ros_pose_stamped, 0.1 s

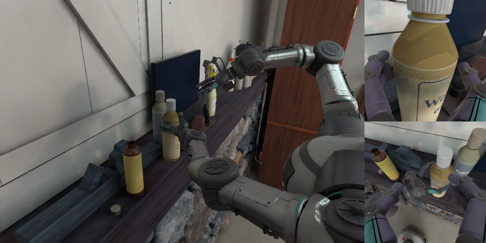R 414 -182 278, 77 36 -53, 42 -91 0, 49, tips 0 -30 96, 8 30 96, -8 30 96. L 515 -177 145, 80 -59 -5, -59 -80 0, 75, tips 0 43 96, 8 -43 97, -8 -44 97. Camera 120 489 509, 43 -80 -42, -88 -47 1
right_pose: {position: {x: 0.4140, y: -0.1816, z: 0.2784}, orientation: {x: -0.854, y: -0.187, z: -0.473, w: 0.105}}
right_gripper: {position: 0.0490}
right_thumb: {thumb_x: 0.0000, thumb_y: -0.0304, thumb_z: 0.0960}
right_index: {index_x: 0.0076, index_y: 0.0298, index_z: 0.0965}
right_middle: {middle_x: -0.0076, middle_y: 0.0298, middle_z: 0.0964}
left_pose: {position: {x: 0.5148, y: -0.1768, z: 0.1454}, orientation: {x: 0.689, y: -0.227, z: 0.654, w: 0.215}}
left_gripper: {position: 0.0750}
left_thumb: {thumb_x: 0.0000, thumb_y: 0.0428, thumb_z: 0.0961}
left_index: {index_x: 0.0076, index_y: -0.0433, index_z: 0.0970}
left_middle: {middle_x: -0.0076, middle_y: -0.0436, middle_z: 0.0970}

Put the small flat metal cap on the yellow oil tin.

right_pose: {position: {x: 0.4140, y: -0.1811, z: 0.2784}, orientation: {x: -0.855, y: -0.187, z: -0.473, w: 0.104}}
right_gripper: {position: 0.0496}
right_thumb: {thumb_x: 0.0000, thumb_y: -0.0310, thumb_z: 0.0960}
right_index: {index_x: 0.0076, index_y: 0.0301, index_z: 0.0965}
right_middle: {middle_x: -0.0076, middle_y: 0.0301, middle_z: 0.0964}
left_pose: {position: {x: 0.4966, y: -0.1634, z: 0.1490}, orientation: {x: 0.689, y: -0.227, z: 0.654, w: 0.215}}
left_gripper: {position: 0.0814}
left_thumb: {thumb_x: 0.0000, thumb_y: 0.0478, thumb_z: 0.0961}
left_index: {index_x: 0.0076, index_y: -0.0473, index_z: 0.0970}
left_middle: {middle_x: -0.0076, middle_y: -0.0476, middle_z: 0.0970}
